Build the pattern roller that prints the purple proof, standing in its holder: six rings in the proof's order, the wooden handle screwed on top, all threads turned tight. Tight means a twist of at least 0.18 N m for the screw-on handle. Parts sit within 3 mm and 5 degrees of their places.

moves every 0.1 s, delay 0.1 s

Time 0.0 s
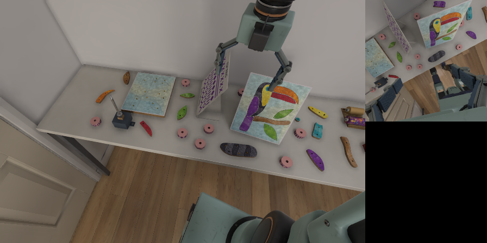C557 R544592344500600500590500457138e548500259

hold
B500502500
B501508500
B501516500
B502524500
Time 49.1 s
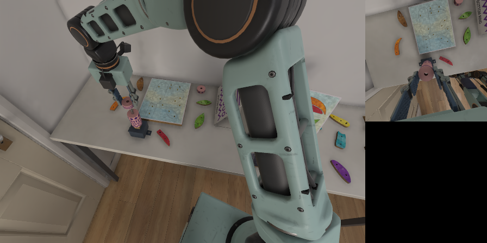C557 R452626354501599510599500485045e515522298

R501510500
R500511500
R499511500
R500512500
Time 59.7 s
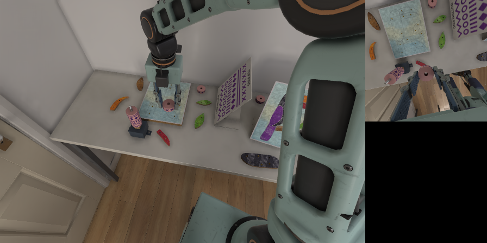C557 R486625352500600500599500486045e531512290

R449495505
R450497504
R455500503
R465504502
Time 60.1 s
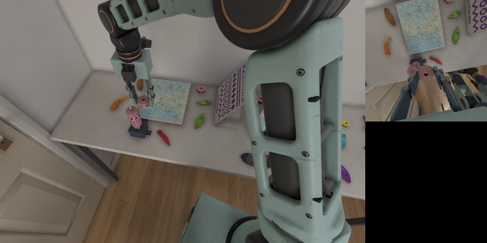C557 R466623354500600500599500486045e520519296

R477506501500500501500
R487507500
R494505500
hold
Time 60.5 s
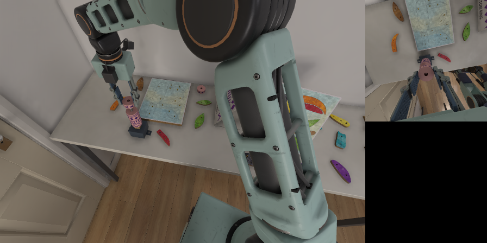C557 R452625354500600500599500486045e513524300

hold
hold
R501504500
R501508500
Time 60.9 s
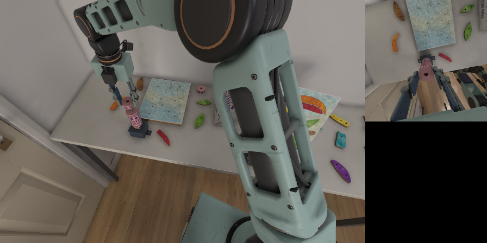C557 R451626354500600500599500486045e513524300

R501510500
R500510500
R500512500
R500513500
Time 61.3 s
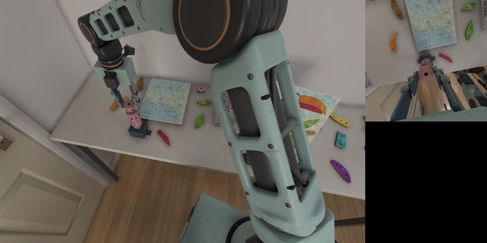C557 R452630354500600500599500486045e512525301

R500511500
R500509500
hold
R500502500
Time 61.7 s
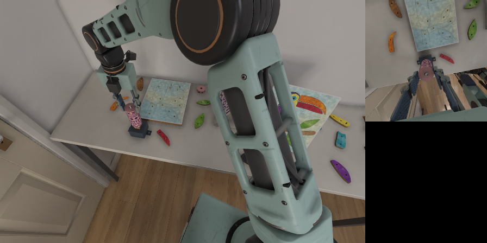C557 R452635355500600500599500486045e512527302

hold
hold
R500500500500500500514
hold
hold
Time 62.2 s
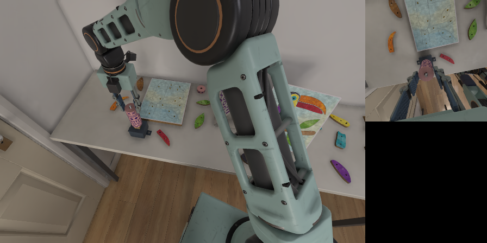C557 R452635355500600500599500486053e511527302

hold
hold
hold
R500493500
R501483500
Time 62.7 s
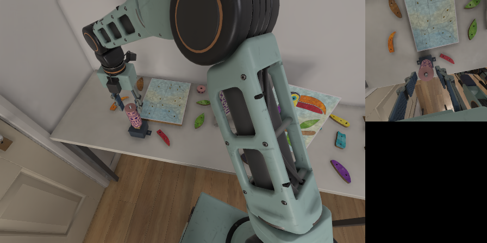C557 R452635354500600500599500486059e512527302

R507470501
R514461502e516485491
R524459504
R534462506500500500487
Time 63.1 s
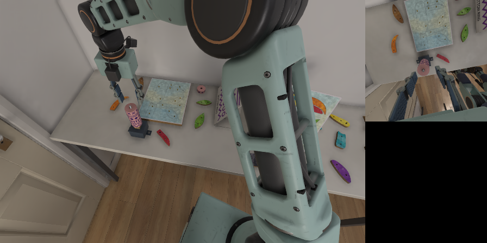C557 R456621355500600500599500486059e516522299

R541468506
R545471507
R548476508
R549480508
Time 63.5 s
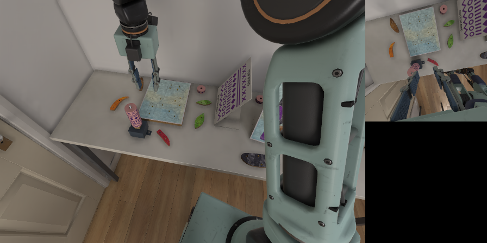C557 R472608358499600501599501486046e526514292

R551483508
R552485508
R553489508500502499500
R552491509501504498500
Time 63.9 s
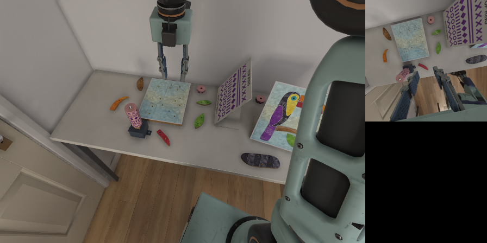C557 R497600361499600500599501485046e536509286

R552493509501505498500
R552495509502506498500
R553497509502507498500
R554499508502508498500
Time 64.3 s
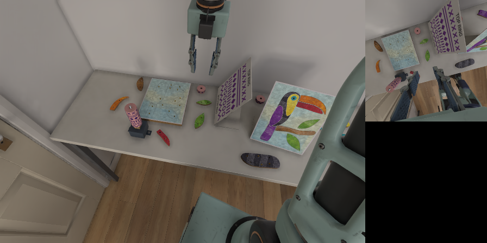C557 R520597365501600503597500477046e542506281

R554501509502508498500
R553503509502508498500
R552504508502508498500
R553506508503507497500
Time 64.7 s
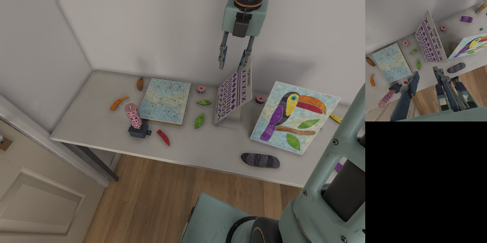C557 R540597368503600505594499467046e547506280

R554507509503507497500
R553509509502508498500
R553511509502508498500
R552512508502507498500
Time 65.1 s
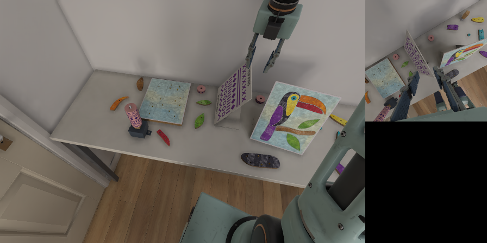C557 R564600372507599508590497456046e553507282

R551513508503507498500
R552515508503508498500
R550516509503508498500
R549517509503507498500
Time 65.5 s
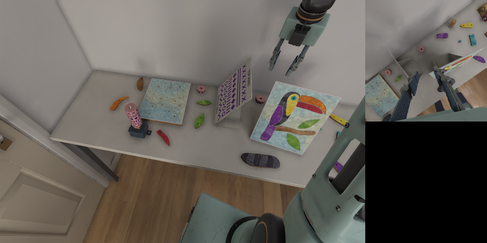C557 R590607376511599510583497445046e559511287

R549519508502507498500
R550520507502508498500
R549521508503508498500
R548522508503507498500
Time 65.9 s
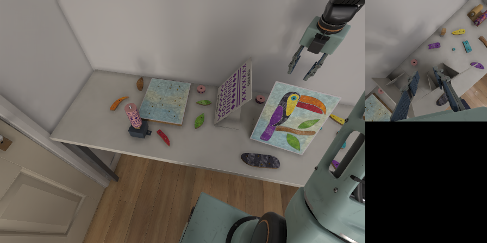C557 R612616379514598512576497436046e568518294

R547524507503507498500
R547526507503508498500
R547527507503508498500e525526513
R545528508503507498500
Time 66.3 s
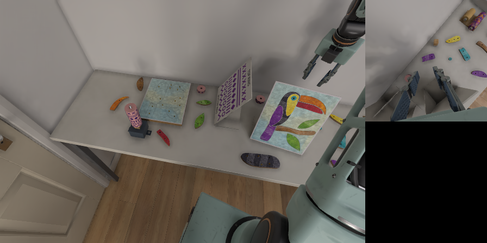C557 R632627382518598513568497427046e577527300

R545530507503507497500
R544532507503508497500
R541533507503508498500
R540535507503507498500
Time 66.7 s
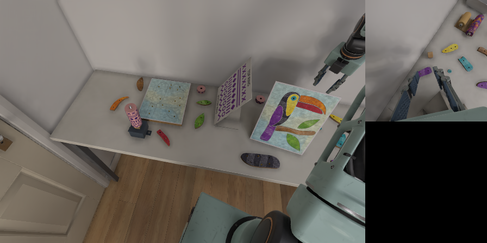C557 R649638385522597514561498421046e588542306

R534532506503507498500
R527528504502507498500
R517521503502505498500
R509516502502504499500
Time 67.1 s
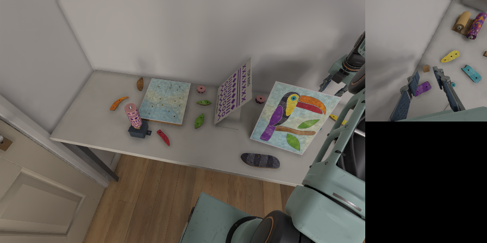C557 R665654387525596514551499414046e595559311

R504508501501502499500
hold
hold
hold
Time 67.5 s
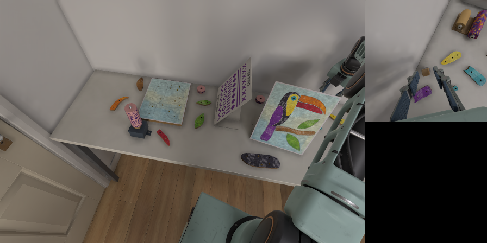C557 R667657388527595515549500413046e596563312

R499505503
R499511504500500500490
R500518503
R500522502
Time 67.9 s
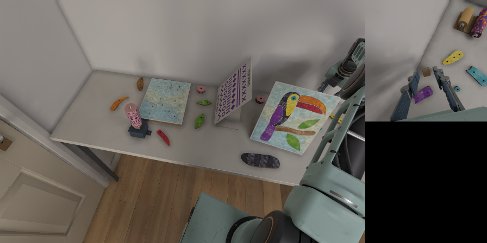C557 R667659389527595515549500413045e596565312

R500520501
R500515500
R500508500
R500503500
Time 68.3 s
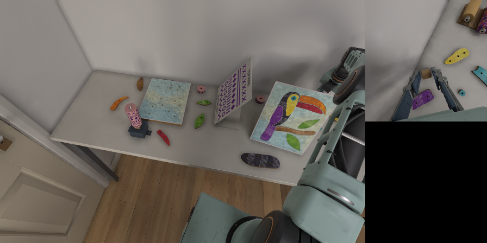C557 R667668389527595515549500413036e597571314

hold
R500500500500500500480
hold
hold
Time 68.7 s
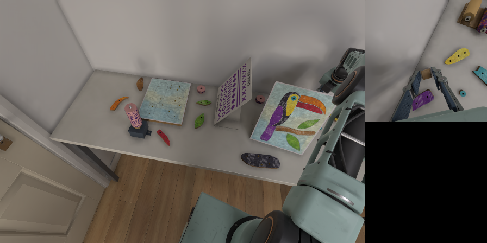C557 R667668389527595515549500413033e597572314

hold
hold
hold
R500498500500499500500
R500493500500497500500
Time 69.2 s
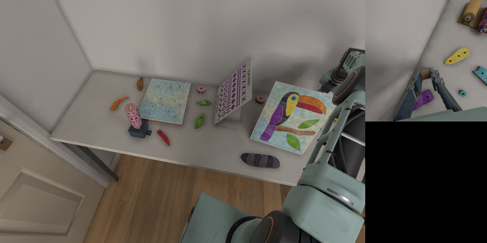C557 R667668389527595515549500413023e597572314

R498486500500494500500
R492476500500488500500
R484468501500483500500
R475463502500480500500
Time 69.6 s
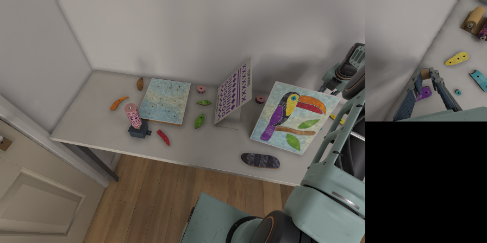C557 R664660389525595519561500421023e597565312

R469465501500481500500
R465465501500480500500
R463467500499480501500
R462470500499481501500
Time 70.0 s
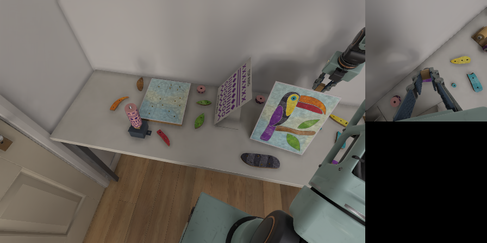C557 R651645390519595526582500442023e594546305

R461471500500481501500
R460472499500481501500
R459474498499480501500
R457475499499480500500
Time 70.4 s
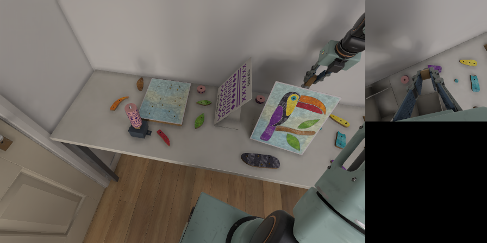C557 R636634390511595529593500464023e589533298

R458476498500481500500
R457477497500480501500
R456478497499480501500
R456479497499481501500e494488487
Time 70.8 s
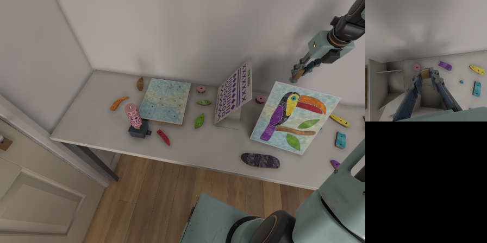C557 R615622389501595531600500498023e585524291

R455480496500481500500
R455481496500480500500
R455482495499480501500
R454484495499481501500
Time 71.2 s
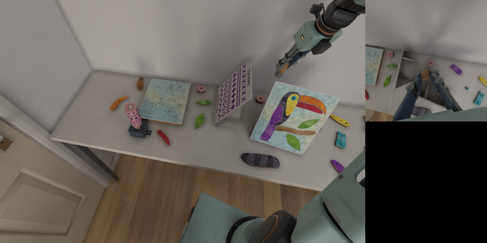C557 R595613387492595530596499528023e581518286

R455485495500481501500
R454485494500480501500
R454486494500480500500
R453488493500481500500
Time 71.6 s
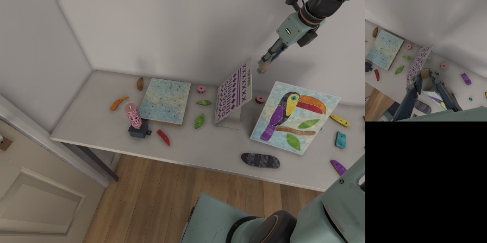C557 R575606385483595526584500554023e577515283

R452489493500481500500
R453490492500480501500
R452491492500480501500
R452492491499480500500
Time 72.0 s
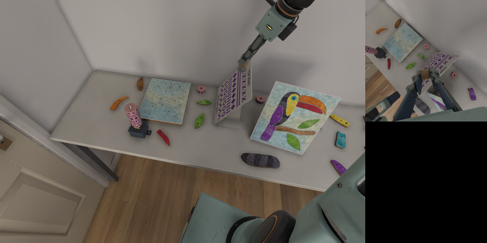C557 R554601381476595520564500577023e573513282

R452493491500480500500
R452494491500481500500
R453496490500482501500
R452497490500483501500
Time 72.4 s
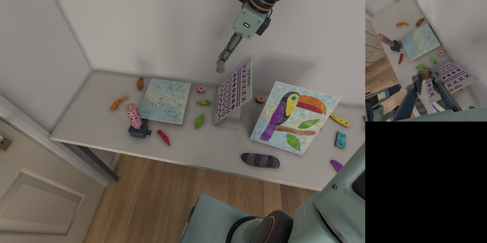C557 R533598378472595512539500592023e569512284

R453499490500486500500
R453500489500492500500e489501507
R453501488
R453502488
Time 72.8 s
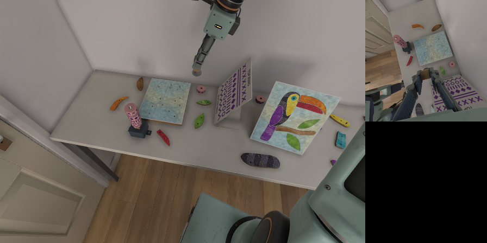C557 R512598373470595507523500597023e565513288

R453504488
R453506488
R454507487
R455509486
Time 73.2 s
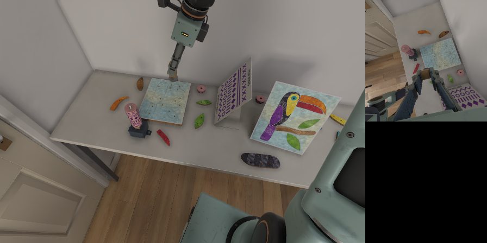C557 R491600368471595507523500597023e557512289

R456510487500500501500
R456513486
R457515486
R458517485
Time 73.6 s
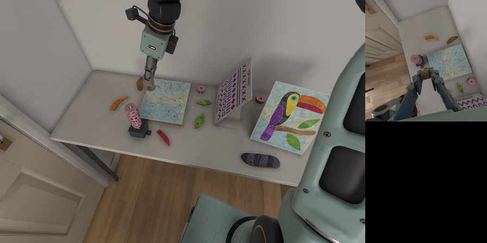C557 R471605362470595507523500597023e549513293

R460519485
R467520487
R475518490
R484514494
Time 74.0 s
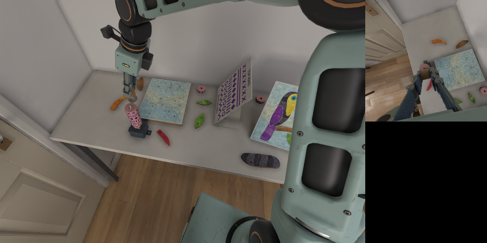C557 R456614356470595507523500597023e540516297

R491511496
R497506498
hold
hold
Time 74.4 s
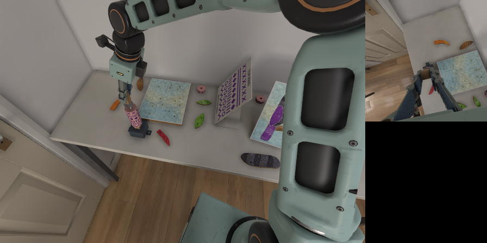C557 R452618354470595507523500597023e537517299

R500500500
hold
R501502500
R503504500
R502504500
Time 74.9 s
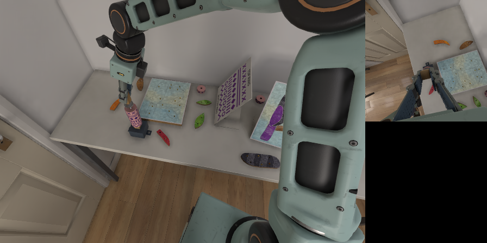C557 R452618354470595507523500597023e537517299

R501504500
R500504500
R500504500
R500504500
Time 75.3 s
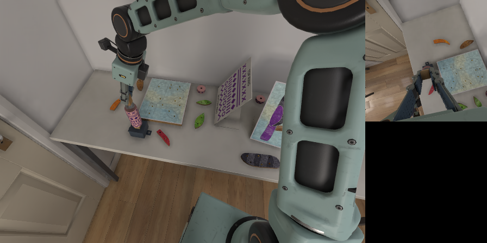C557 R453620354470595507523500597023e537518299

R500504500
R500503500
R500503500
R500503500
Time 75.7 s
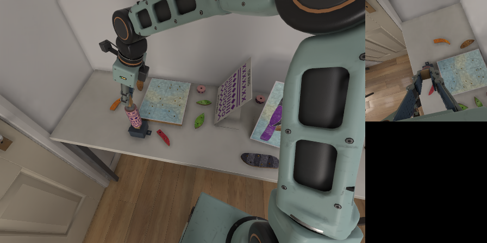C557 R453622354470595507523500597023e536518300

R500500500
hold
hold
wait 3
R500500500500500500516
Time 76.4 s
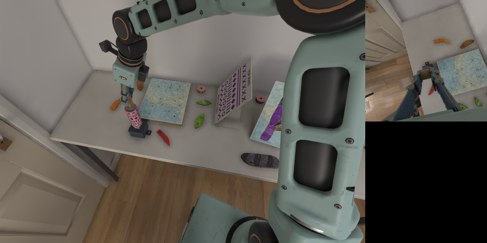C557 R453622354470595507523500597023e537518300

hold
hold
hold
R500500500500500499500
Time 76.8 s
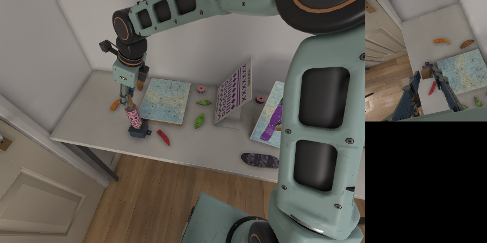C557 R453622354470595507523500597039e537518300

R500500500499500497500
R499500500498500495500
R499501500497500491500
R499500501497500487500
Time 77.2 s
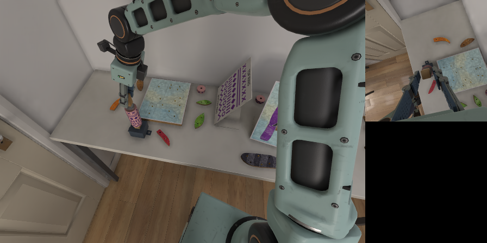C557 R453622354473596506523500597039e534519300

R499500500497500484500
R499500500497500485500
R499500500498500489500
R500500500499497494500
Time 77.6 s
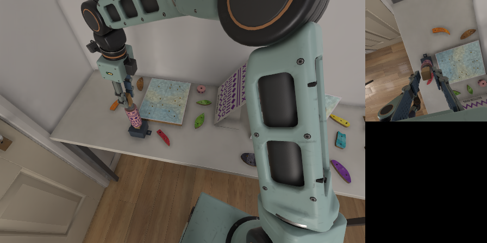C557 R452622354492600501523500597039e523524303

R500500500500486497500
R500500500500473499500
R500500500500462500500
R500500501500455501500
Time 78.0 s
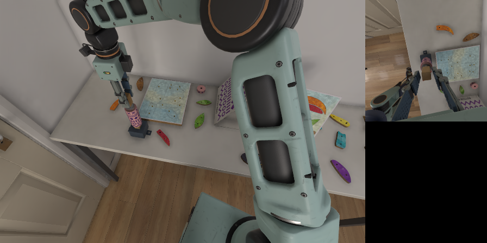C557 R452622354501600500502500600039e520527305

R500500500500452500500
R500500500500453500500
R500500500500452500500
R500500501501454500500
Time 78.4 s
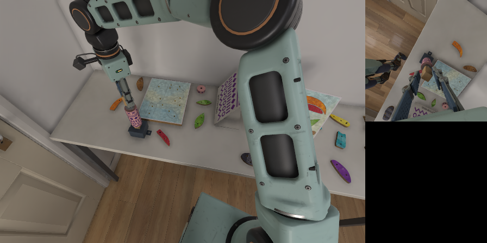C557 R452622354501600500437501577039e523529309

R500500500500459500500
R500500500500469500500
R500500500500483500500
R500500500500495500500
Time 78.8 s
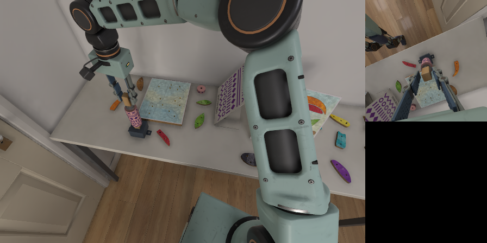C557 R452621354501600500404500528039e526532312

hold
R500500500500500500477
hold
hold
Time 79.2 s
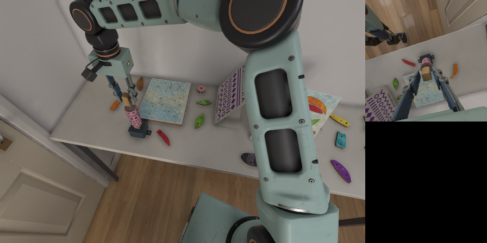C557 R452622355501600500403500523039e526532312

hold
hold
hold
R500500500500500500493
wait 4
R500500500500515500500e501500500
